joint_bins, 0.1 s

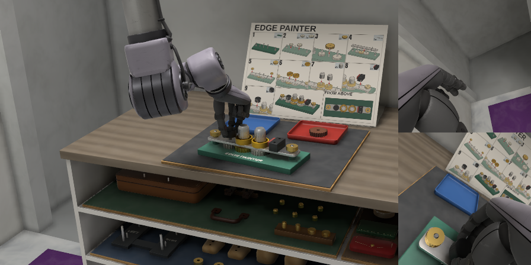R joints -16 8 100 -14 -53 39, 383 -365 75, 0 0 -100, 88 -48 0, 24, tips 14 25 124, 22 63 125, 5 64 125, -12 43 55, -28 40 50. L joints 22 23 85 23 -70 -2, 592 425 230, 0 0 -100, -100 0 0, 96, tips 15 12 123, 26 -105 124, 5 -106 125, -16 -106 122, -40 -102 103. Torso joints 623. Base. Camera -985 -478 599, 92 13 -36, 11 -99 -7

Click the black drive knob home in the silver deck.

128 128 126 128 129 128 22 128 129 127 128 128 128 128 128 128 128 128 128 128 128 128 128 128 128 128 128 128 255 128 128 128 128 128 128 128 128 128 128 128 128 128 128 128 128 128 128 128
